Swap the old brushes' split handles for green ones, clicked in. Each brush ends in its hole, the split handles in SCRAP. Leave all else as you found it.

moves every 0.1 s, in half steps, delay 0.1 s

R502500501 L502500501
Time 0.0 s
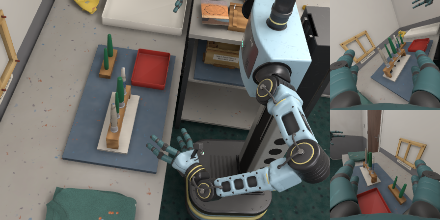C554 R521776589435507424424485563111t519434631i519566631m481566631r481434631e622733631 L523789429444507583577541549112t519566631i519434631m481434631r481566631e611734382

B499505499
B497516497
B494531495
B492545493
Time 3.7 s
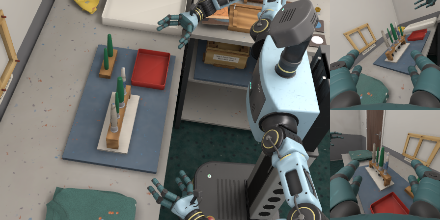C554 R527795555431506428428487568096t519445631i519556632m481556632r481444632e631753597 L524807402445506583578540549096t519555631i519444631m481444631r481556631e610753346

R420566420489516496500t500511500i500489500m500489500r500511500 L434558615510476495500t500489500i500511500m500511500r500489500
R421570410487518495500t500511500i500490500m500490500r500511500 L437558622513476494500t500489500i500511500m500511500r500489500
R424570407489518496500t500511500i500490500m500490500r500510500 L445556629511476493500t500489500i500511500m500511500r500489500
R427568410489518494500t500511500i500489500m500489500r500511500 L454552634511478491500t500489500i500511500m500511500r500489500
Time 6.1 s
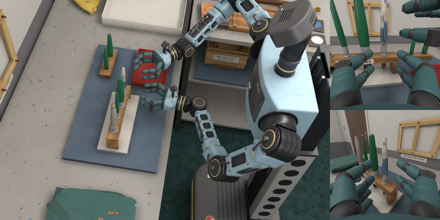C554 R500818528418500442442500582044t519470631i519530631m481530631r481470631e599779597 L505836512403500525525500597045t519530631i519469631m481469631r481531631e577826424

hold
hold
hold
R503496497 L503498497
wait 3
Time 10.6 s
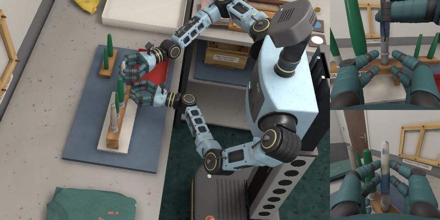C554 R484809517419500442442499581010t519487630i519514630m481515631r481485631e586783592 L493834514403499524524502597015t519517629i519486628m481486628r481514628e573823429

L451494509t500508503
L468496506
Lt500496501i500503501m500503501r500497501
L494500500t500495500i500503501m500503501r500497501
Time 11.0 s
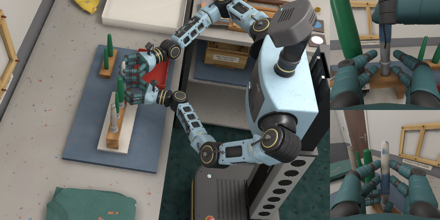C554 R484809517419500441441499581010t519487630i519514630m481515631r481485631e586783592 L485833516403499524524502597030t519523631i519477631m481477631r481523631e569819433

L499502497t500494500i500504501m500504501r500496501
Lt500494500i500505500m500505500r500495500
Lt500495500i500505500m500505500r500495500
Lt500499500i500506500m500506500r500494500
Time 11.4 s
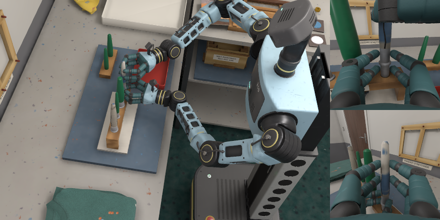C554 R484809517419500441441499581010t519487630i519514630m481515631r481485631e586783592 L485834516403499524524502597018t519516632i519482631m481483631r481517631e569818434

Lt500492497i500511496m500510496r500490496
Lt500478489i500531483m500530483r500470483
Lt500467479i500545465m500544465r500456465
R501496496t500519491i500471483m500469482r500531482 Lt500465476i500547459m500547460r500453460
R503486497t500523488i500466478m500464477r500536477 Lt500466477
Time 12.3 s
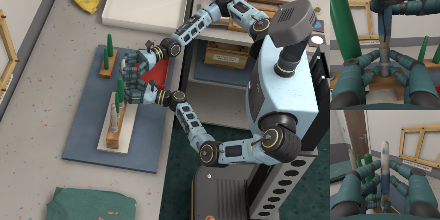C554 R484806517419500441441500581009t519488630i519513630m481515631r481485631e587782593 L484834516403499524524502597013t519513630i519485631m481485631r481514631e569818434

R503462497
R503472497
hold
hold
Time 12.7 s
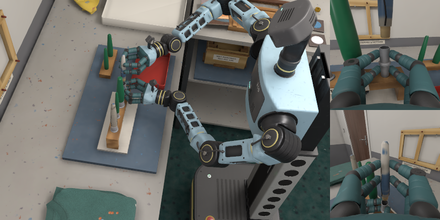C554 R484800517419500441441500581009t519488630i519513630m481515631r481485631e588780594 L484834516403499524524502597013t519513630i519485631m481485631r481514631e569818434

hold
hold
hold
Re503516497 Li500547458
Re510528497
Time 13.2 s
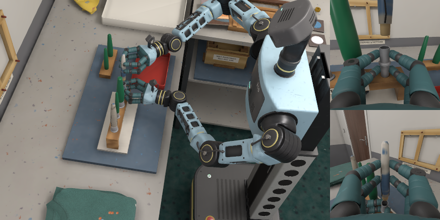C554 R484800517419500441441500581009t519488630i519513630m481515631r481485631e588780594 L484834516403499524524502597013t519513630i519485631m481485631r481514631e569818434

R501498496e516544495
Re518552491
Re519558487
Re520558486
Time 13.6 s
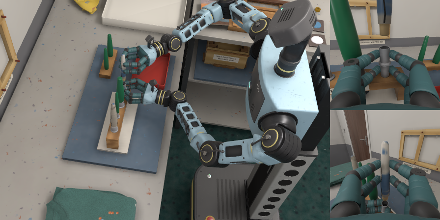C554 R484800517419500441441500581009t519488630i519513630m481515631r481485631e589785593 L484834516403499524524502597013t519513630i519485631m481485631r481514631e569818434

hold
R506496502e517538489
R514492515504498499500e525518500
R524490536510496497500e540498514
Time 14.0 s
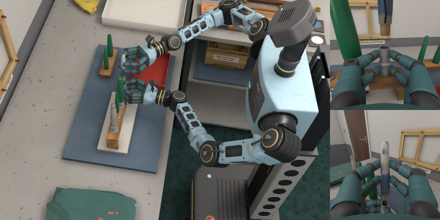C554 R484800517419500441441500581009t519488630i519513630m481515631r481485631e592792591 L484834516403499524524502597013t519513630i519485631m481486631r481514631e569818434

R538496563524494491500e554472527
R548504584539490486500e562444536 Lt500468479m500546459
R546524588553486480500
R537542582563482475500
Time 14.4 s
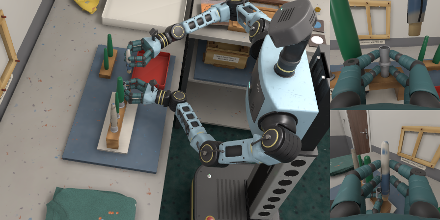C554 R489800527421512439438493578009t519488630i519513630m481515631r481485631e599789595 L484834516403499524524502597013t519513630i519485631m481486631r481514631e569818434

R529556575568480473500
R524562574571482471500
R524566572572482469500
R524566572574482470500
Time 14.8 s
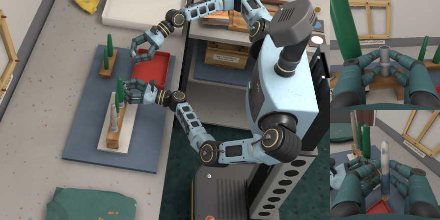C554 R494809538432543441429476566009t519488630i519513630m481515631r481485631e603779598 L484834516403499524524502597013t519513630i519485631m481486631r481514631e569818434

R522566571574482470500
R523568569573482472500
R521568568571482471500
R522568567571482471500
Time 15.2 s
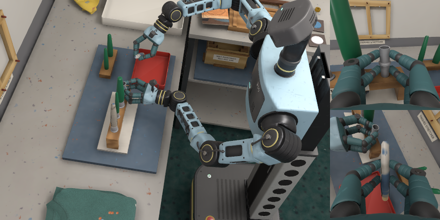C554 R498820550446572457418467547009t519488630i519513630m481515631r481485631e601779598 L484834516403499524524502597013t519513630i519485631m481486631r481514631e569818434

R520572564571482471500
R521578558571482471500
R515596543566484474500
R511612525558486478500 Lt499468480i500547457
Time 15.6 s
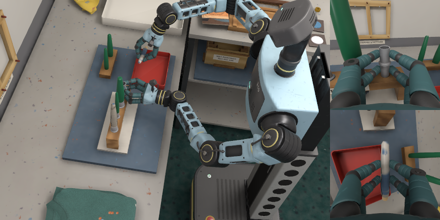C554 R502832560461591483410466526009t519488630i519513630m481515631r481485631e596782596 L484834516403499524524502597013t519513630i519485631m481486631r481514631e569818434

R507612511544490483500
R504602501529492489500
R503584497
R504568495509498499500
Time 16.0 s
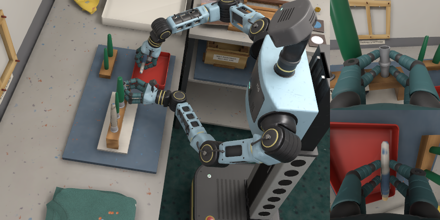C554 R502849563471596502405471514009t519488630i519513630m481515631r481485631e590789592 L484834516403499524524502597013t518513630i519485631m481486631r481514631e569818434

R504546495
R503524497502500501500
hold
hold
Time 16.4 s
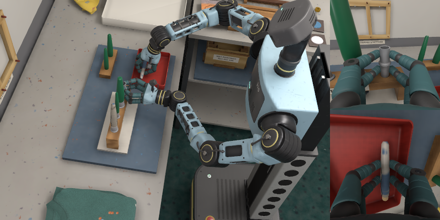C554 R503856563471596504405471513009t519488630i519513630m481515631r481485631e589792590 L484834516403499524524502597013t518513630i519485631m481486631r481514631e569818434

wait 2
R501496498t500512495i500481491m500479490r500520491
R501492498t500501500i500501500m500501500r500501500
R501476498t500498500i500502500m500502500r500498500
R501454496499500502500t500499500i500500499m500500499r500499500
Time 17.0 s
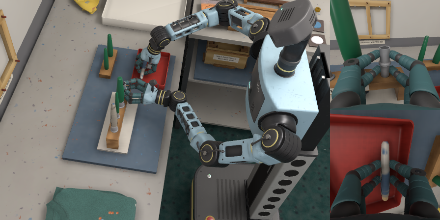C554 R503856563471596504405471513011t519487630i519514631m481516631r481485631e589792590 L484834516403499524524502597013t518513630i519485631m481486631r481514631e569818434

R503424499493506508500t500498500i500501500m500501500r500498500
R503400499483514518500t500496500i500504500m500503500r500496500
R498400499471524528500t500483500i500516500m500515500r500485499
R492416497462532536500t500485500i500514500m500513500r500488500
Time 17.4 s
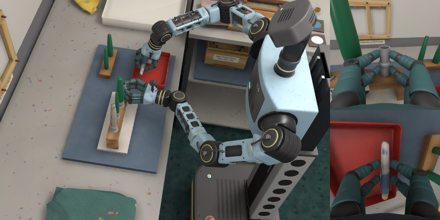C554 R502847563468595502407468516017t519484631i519517631m481518631r481482631e591789592 L484834516403499524524502597013t518513630i519485631m481486631r481514631e569818434

R485444495459536541500t500490500m500509500 Lt501468481i500547456
R479468493455538544500
R475486492455538544500i500501500
R473492491455538546500
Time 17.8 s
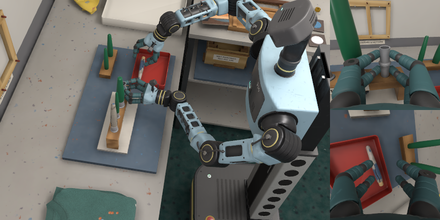C554 R500837563449586491419456539044t519470631i519530631m481530631r481470631e599783596 L485834516403499524524502597013t519514630i519485631m481486631r481514631e569818434

R473496491455538546500
R472496488455538546500e522504503
R473498487455538546500
R474500485453536545500
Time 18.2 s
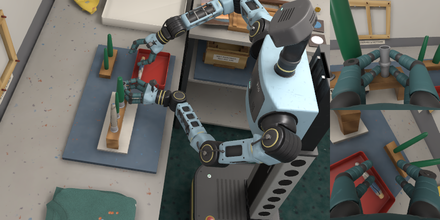C554 R495836562428568487442451565045t519469631i519531631m481531631r481470631e604781598 L484834516403499524524502597013t519514630i519485631m481486631r481514631e569818434

R474500485453536545500
R474500485452536547500
R472498488454538548500
R473500493455540546500
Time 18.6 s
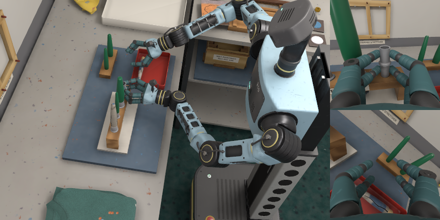C554 R490835559412546488467459585045t519469631i519531631m481531631r481470631e606791595 L484834516403499524524502597013t519514630i519485631m481486631r481514631e569819434

R473500497455542546500
R473504497455544544500
R471512499457542545500
R469522498461540542500
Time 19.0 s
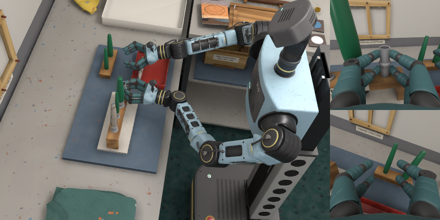C554 R484834558402521498493476597045t519469631i519531631m481531631r481470631e612817578 L484834516403499524524502597013t519514630i519485631m481486631r481514631e569819434

R471532499468532533500
R474538495475526523500
R483532494483516513500
hold
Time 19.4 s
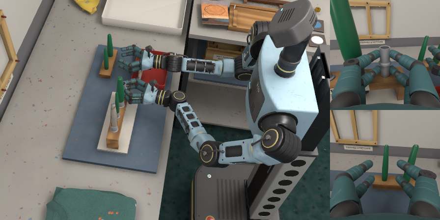C554 R480837559401503514513495599045t519469631i519531631m481531631r481470631e611833546 L484834516403499524524502597013t519514630i519485631m481486631r481514631e569818434

hold
hold
hold
hold
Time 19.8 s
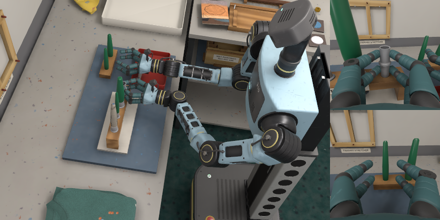C554 R478839559401500517517500599045t519469631i519531631m481531631r481470631e608834538 L485834516403499524524502597013t519514630i519485631m481486631r481514631e569818434

R487498500t500505500i500495500m500495500r500505500
R473496504502500501500
R458496507m500495500r500505500
R446494509t500501500
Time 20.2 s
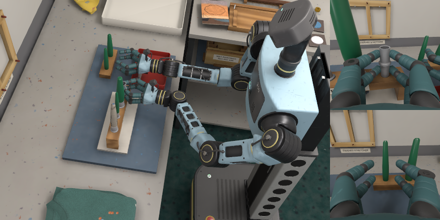C554 R477839559402500517517500598038t519473631i519528631m481528631r481473631e607834537 L485834516403499524524502597013t519514630i519485631m481486631r481514631e569818434

R444496510t500504499i500493499m500492498r500508498
R444496509t500501500i500498500m500497499r500503499
R451496507t500505499i500493498m500493498r500507498
R461496504t500500501i500501501m500502501r500498501
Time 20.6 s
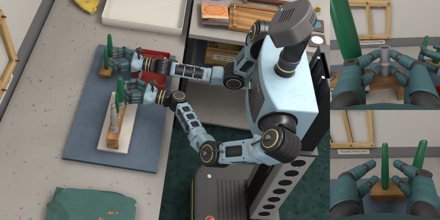C554 R468839561402500517517499598031t519476630i519523631m481522630r481479630e598832538 L484834516403499524524502597013t519514630i519485631m481486631r481514631e569818434

R474496502r500497501 Lt499469482r500454460
Rt500503501i500497501m500498501r500502501
R496500499t500505500
R501500498t500505500i500495500m500495500
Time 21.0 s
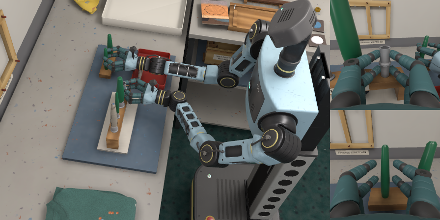C554 R463839562402500517517499598029t519477631i519522631m481522631r481478631e592831538 L484834516403499524524502597013t518514630i519485631m481486631r481514631e569818434

Rt500505500i500495500m500495500r500505500
Rt500505500i500495500m500495500r500505500
Rt500505500i500495500m500495500r500505500
Rt500505500i500495500m500501500r500499500
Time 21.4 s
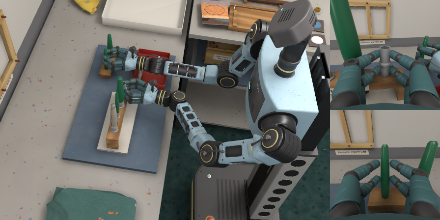C554 R463839562402500517517499598016t519484631i519516631m481517631r481483631e592831538 L484834516403499524524502597013t518514630i519485631m481486630r481514631e569818434

Rt500502499i500497499m500496499r500504499
Rt500504498i500492497m500491497r500509497
R503496499t500508496i500486494m500484494r500515494
R503478499t500514494i500479490m500477490r500522490
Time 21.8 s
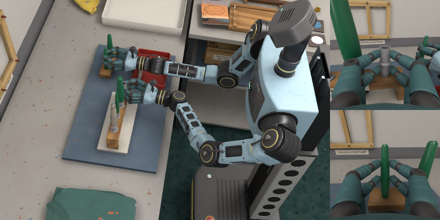C554 R463839562402500517517499598012t519486631i519515631m481517632r481484631e592831538 L484834516403499524524502597013t518514630i519485631m481486630r481514631e569818434

R503456499t500517492i500474486m500472486r500527486
R512426496500498500500i500474486
R529406489499494502500e534492587
R562406474499486502500t500515493m500472485
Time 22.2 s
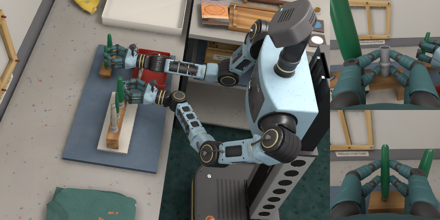C554 R463834562402500517517499598010t519488630i519514631m481515631r481485631e593831541 L484834516403499524524502597013t518514630i519485631m481486630r481514631e569818434

R593414458500478500500
R614426444500470500500
R622428434500464500500
R610430425500456500500
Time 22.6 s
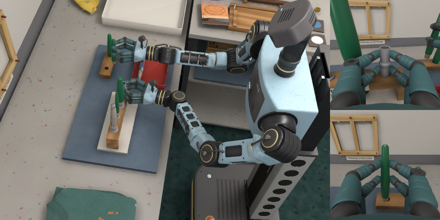C554 R474821558400500509509500600009t519488630i519514631m481515631r481485631e605828558 L484834516403499524524502597013t518514630i519486631m481486630r481514631e569819434

R592430421502450501500
R563436420502446501500
R539442422500444500500
R519448424499442502500
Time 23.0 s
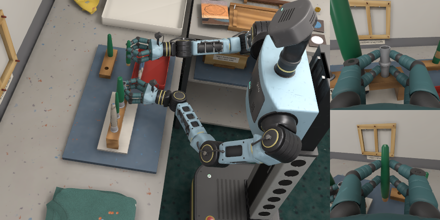C554 R489811546401500486486499599009t519488630i519514631m481515631r481485631e616818575 L485834516403499524524502597013t518514630i519486631m481486630r481514631e569818434

R508450427499442502500
R498456425500444500500
R490462425500450500500
R481474426500462500500
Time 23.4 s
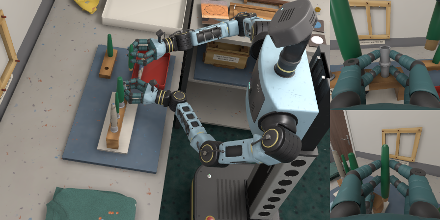C554 R491803534409500458458500591009t519488630i519514631m481515631r481485630e610804589 L484834516403499524524502597013t518514630i519486631m481486630r481514631e569818434

R472486427502474501500
R470496433502484501500
R472502440
R481502458
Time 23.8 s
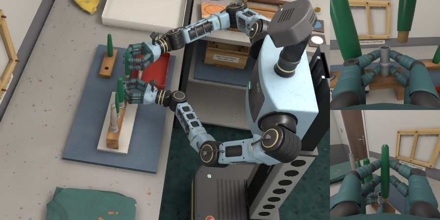C554 R487801522418500443443500582009t519488630i519514631m481515631r481485630e599797591 L484834516403499524524502597013t518514630i519485631m481486630r481514631e569819434

R489500475
hold
hold
hold
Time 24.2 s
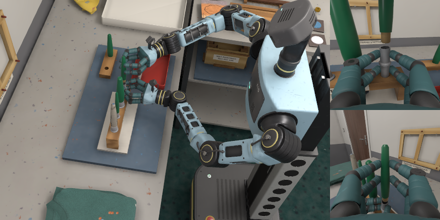C554 R484801517419500442442499581009t519488630i519514631m481515631r481485630e594798589 L484834516403499524524502597013t518514630i519486631m481486630r481514631e569819434

hold
R503500497
R503504497
R503512497
R501522496
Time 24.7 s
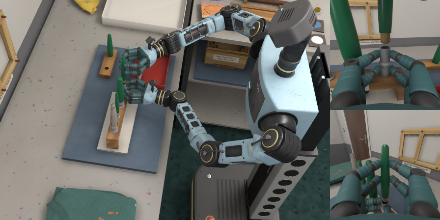C554 R484802517419500441441499581009t519488630i519514631m481515631r481485630e594798589 L484834516403499524524502597013t518514630i519486631m481486630r481514631e569819434

R501528496
R503530497
R503532499t500514494i500473485m500472484
R503532499
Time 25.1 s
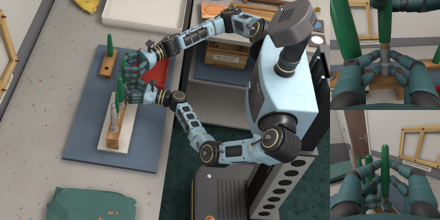C554 R484806517419500441441499581009t519488630i519514631m481515631r481485630e595801588 L484834516403499524524502597013t518514630i519486631m481486630r481514631e569819434

R503532499
R503530499
R503526499
hold
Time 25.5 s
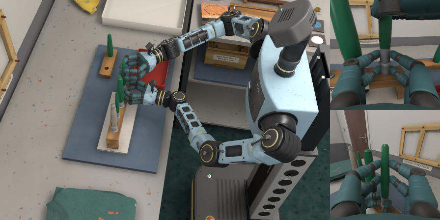C554 R484809517419499441441499581009t519488630i519513631m481515631r481485631e596803586 L484835516403499524524502597013t518514630i519486631m481486630r481514631e569819434

Rt500516492i500474486m500473486 Lt501466477i500546460m500546461
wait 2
R503504499
R503494499
R503484499
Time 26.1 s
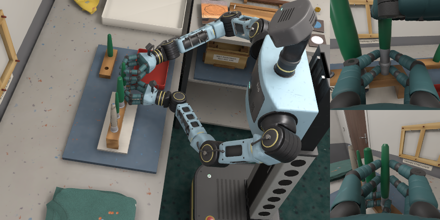C554 R484810517419499441441499581009t519488630i519514631m481515631r481485631e596804586 L484835516403500524524502597012t519514630i519485631m481486630r481514631e569819434

R503478499
hold
R503488499
hold
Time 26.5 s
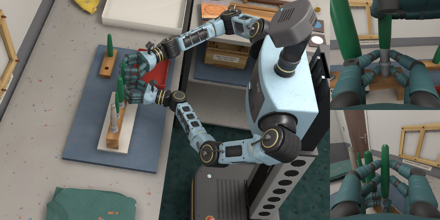C554 R484808517419500442442499581009t519488630i519514631m481515631r481485630e595802587 L484834516403499524524502597012t519514630i519485631m481486630r481514631e569818434

hold
hold
L506502496t500473485i500539473m500538473r500462473
L508502494t500490496i500515494m500515494r500485494
R501498498501500498500 L520502492t500501500i500499500m500499500r500501500
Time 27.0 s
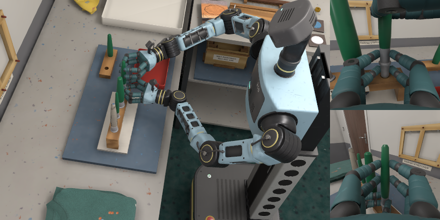C554 R484807517419500441441499581009t519488630i519514631m481515631r481485631e595802587 L485833516403499524524502597013t519514630i519485631m481486631r481514631e569818434

R498502499 L535504489
R498512499 L561506483t500502500i500498500m500498500r500502500
R501526498501500498500 L581506479503498499500t500504500i500496500m500496500r500504500e529530463
R501536496 L589508475t500514500i500486500m500486500r500514500
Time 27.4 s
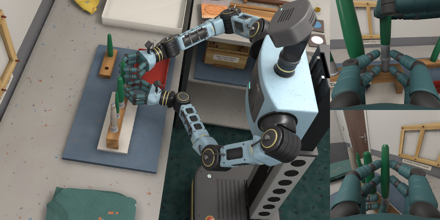C554 R484808517419501441441500581009t519488630i519514631m481515631r481485630e595801587 L490834514403499524524502597017t519516630i519483631m481484631r481517631e570821431

R501540498 L591510476
R501538498 L577510480503500499500t500509500m500490500
R503530499 L560508485
R503520499 L537504489r500502500
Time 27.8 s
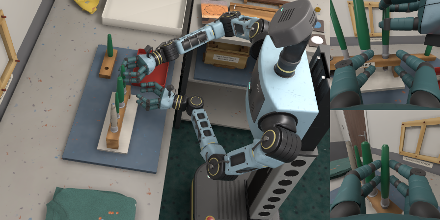C554 R484814517419501441441500581009t519488630i519514631m481515631r481485630e595804586 L503835511403500524524501597043t519529631i519471631m481471631r481529631e576826425

hold
hold
hold
hold
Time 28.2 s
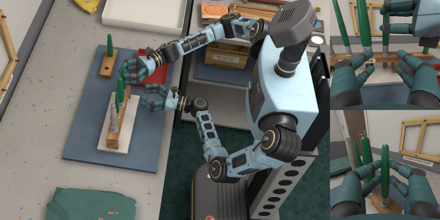C554 R484816517419501441441500581009t519488630i519514631m481515631r481485630e595805585 L506836510403500524524500597044t519530631i519470631m481470631r481530631e578827423

hold
R503500499t500508497i500486494m500486494r500514494 L496498480500506500500
R506500502t499500500i500499500m500501500r500501500 L490498461500512500500
R520500511t500498500i500502500m500502500r500498500 L480498428500524500500
R533500520t500496500i500504500m500504500r500496500 L476498409500530500500
